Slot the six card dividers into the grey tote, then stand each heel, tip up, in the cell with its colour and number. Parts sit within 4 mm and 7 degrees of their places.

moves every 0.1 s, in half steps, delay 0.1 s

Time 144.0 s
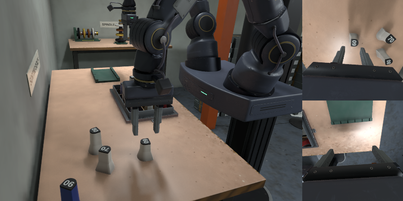C524 R480548534500600500466500594110e545445537 L506575367500600500403500474043e550458396

hold
L501498498
hold
hold
L502508501500498500500
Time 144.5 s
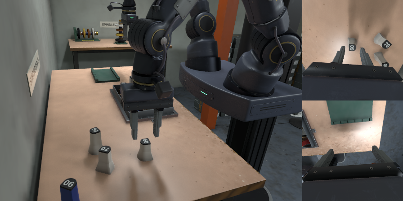C524 R480548534500600500466500594110e546445537 L506575364500600500403500474043e550459394

L501518503500494500500
L501526503
L501528503500496500500
L502522501
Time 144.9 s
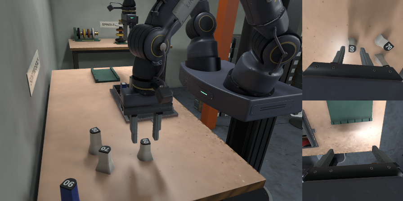C524 R480548534500600500466500594110e546445537 L506579365500600500404500472043e548461393

L502514501499500502460
L502506501499500502460
L502500501500500500460
hold
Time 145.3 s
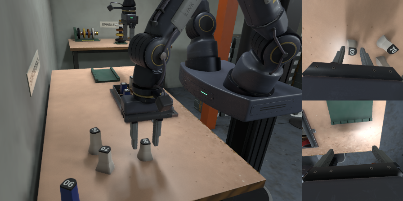C524 R480548534500600500466500594110e546445537 L506583365500600500404500471043e546462393

L501498498500500500470
hold
L502498501
L502496501
